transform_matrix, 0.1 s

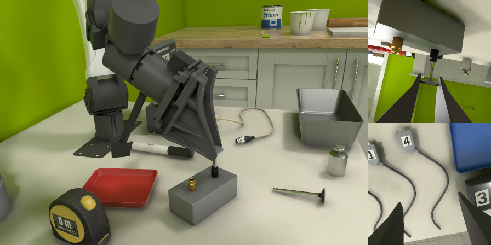R 398 -292 118, -8 3 -100, 2 100 3, 75. L 328 129 79, 85 -6 -53, 7 100 0, 24. Camera 415 -267 282, -28 89 -37, 96 29 -4
right matrix: -0.997 0.024 -0.077 0.398 0.022 0.999 0.027 -0.292 0.077 0.025 -0.997 0.118; gripper: 0.075
left matrix: -0.529 0.069 0.846 0.328 0.037 0.998 -0.058 0.129 -0.848 0.001 -0.531 0.079; gripper: 0.024

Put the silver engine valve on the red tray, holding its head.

left matrix: -0.529 0.069 0.846 0.328 0.037 0.998 -0.058 0.129 -0.848 0.001 -0.531 0.080; gripper: 0.020
